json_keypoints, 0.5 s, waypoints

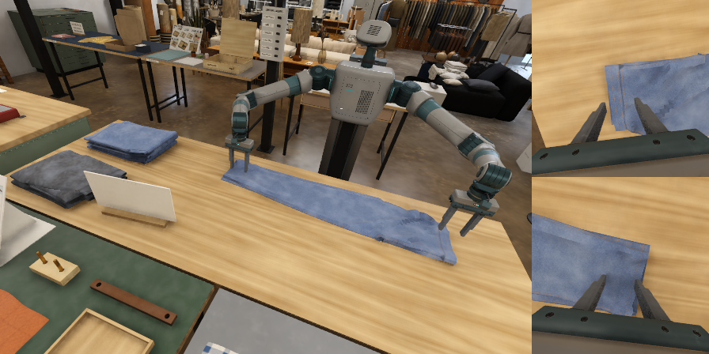R 635 -466 854, 0 0 -100, 1 -100 0, 66. L 712 471 912, 0 0 -100, 0 -100 0, 66. Base. Camera 1602 -25 1617, -76 -23 -61, -35 93 8
{"right": {"points": [634.7, -465.9, 974.1, 634.3, -422.8, 854.2, 634.8, -508.6, 854.0]}, "left": {"points": [712.0, 471.5, 1031.9, 712.1, 428.7, 912.0, 712.3, 514.3, 911.9]}, "base": [0.0, 0.0, 0.000]}

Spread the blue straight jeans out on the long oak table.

{"right": {"points": [633.8, -465.4, 959.7, 633.9, -422.4, 839.7, 634.0, -508.1, 839.7]}, "left": {"points": [711.4, 471.7, 1032.0, 711.9, 429.0, 912.0, 712.1, 514.6, 912.1]}, "base": [-0.1, 0.0, 0.000]}
